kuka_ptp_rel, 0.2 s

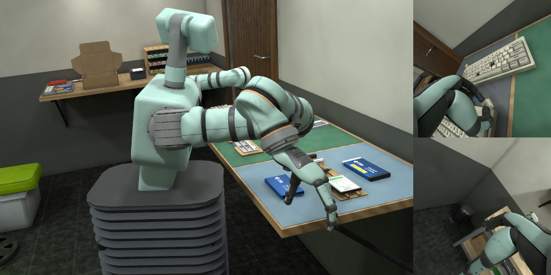R joints 103 24 82 111 -30 -114 -18, 379 -590 1053, 0 0 -100, 60 -80 0, 81, tips 13 -10 103, 18 89 104, 3 90 105. L joints -28 73 43 128 86 -116 120, 330 547 895, 0 0 -100, -40 -92 0, 5, tips 15 -26 91, 16 -49 92, 5 -37 56. Torso joints 171. Base. Camera 274 -1174 1413, -9 93 -35, 99 6 -9

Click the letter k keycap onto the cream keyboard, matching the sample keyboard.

R: PTP_REL {A1 -0.10, A2 -0.05, A3 0.03, A4 -0.21, A5 -0.02, A6 0.13, A7 0.16}
L: PTP_REL {A1 0.14, A2 0.26, A3 -0.26, A4 -0.14, A5 0.02, A6 0.04, A7 0.15}
L: GRIP(0.0)
SET_base({forward -20.1, left 51.6, turn_left -3.07})
